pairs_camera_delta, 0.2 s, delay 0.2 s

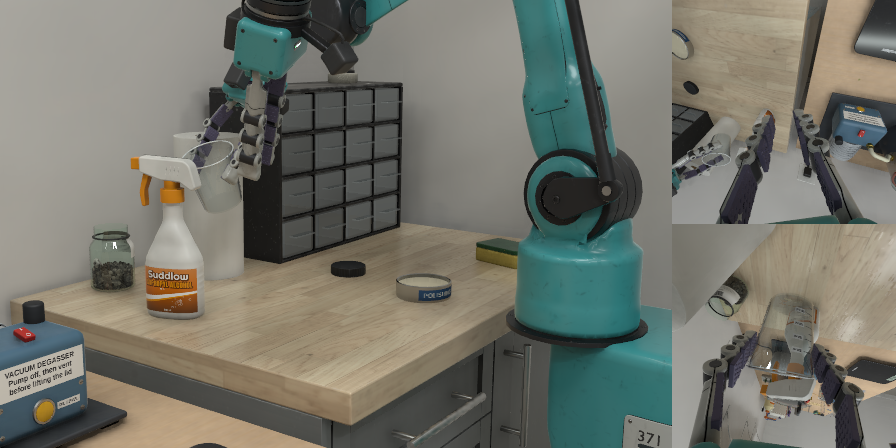R -180 -85 1329, -42 89 -15, 72 23 -66, 71. L -86 -77 981, -17 81 56, -32 49 -81, 27. Camera 377, 0 -98 -20

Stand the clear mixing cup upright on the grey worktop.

R: position x=+56 y=+72 z=+35 rotation rx=-15.3 ry=-0.2 rz=+10.3 grip=-4 | L: position x=+0 y=+0 z=+0 rotation rx=+0.0 ry=+0.0 rz=+0.1
